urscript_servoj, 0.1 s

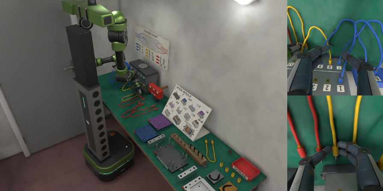R joints -35 0 72 -31 -98 -42, 378 -88 836, 8 -1 -100, 15 99 0, 14, tips 0 -16 144, 12 15 144, -12 16 146. L joints -32 -16 115 -40 -107 -76, 345 142 996, 8 -2 -100, 18 98 0, 28, tips 0 23 145, 12 -22 147, -12 -22 146. Torso joints 832. Base. Camera -859 -1530 2150, 55 61 -57, 74 -68 -1
servoj([-0.6159, 0.0069, 1.2520, -0.5392, -1.7171, -0.7283]) # right
rq_move(226) # right
set_thumb([0.000, -0.016, 0.144]) # right
set_index([0.012, 0.015, 0.144]) # right
set_middle([-0.012, 0.016, 0.146]) # right
servoj([-0.5564, -0.2841, 2.0106, -0.7053, -1.8691, -1.3252]) # left
rq_move(198) # left
set_thumb([0.000, 0.023, 0.145]) # left
set_index([0.012, -0.022, 0.147]) # left
set_middle([-0.012, -0.022, 0.146]) # left
set_torso([0.832])
set_base([0.000, 0.000, 0.0000])

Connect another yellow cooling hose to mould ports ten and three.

servoj([-0.6157, 0.0074, 1.2449, -0.5408, -1.7141, -0.7250]) # right
rq_move(218) # right
set_thumb([0.000, -0.020, 0.145]) # right
set_index([0.012, 0.013, 0.146]) # right
set_middle([-0.012, 0.019, 0.146]) # right
servoj([-0.5573, -0.2827, 2.0119, -0.7059, -1.8721, -1.3268]) # left
rq_move(197) # left
set_index([0.012, -0.021, 0.147]) # left
set_middle([-0.012, -0.022, 0.147]) # left
set_base([0.000, 0.000, -0.0001])
